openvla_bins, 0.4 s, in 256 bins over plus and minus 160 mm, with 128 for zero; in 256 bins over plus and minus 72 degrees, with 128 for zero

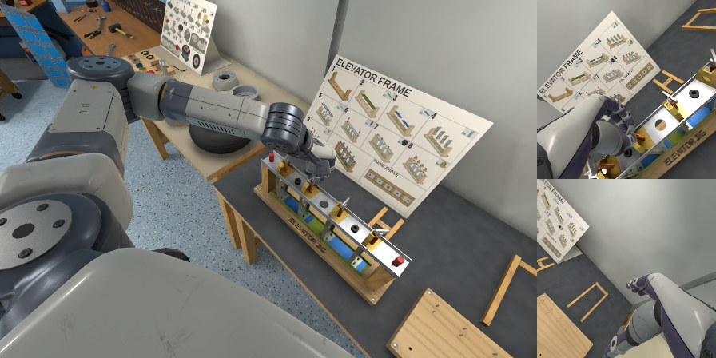R 580 133 84, 0 62 79, 56 -65 51, 96, tips 15 -12 123, 21 106 124, 4 106 125, -13 107 122, -28 104 102. L 121 -5 610, -1 62 78, -85 41 -33, 10, tips 16 -36 125, 24 -64 125, 7 -58 125, -10 -40 66, -21 -39 60. Base. Camera 705, 0 -62 -79

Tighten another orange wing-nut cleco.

128 128 128 128 128 128 255 128 128 128 128 128 128 128 128 128 128 128 128 128 128 128 128 128 128 128 163 172 0 128 122 126 127 134 127 127 129 126 128 128 126 128 128 127 128 128 128
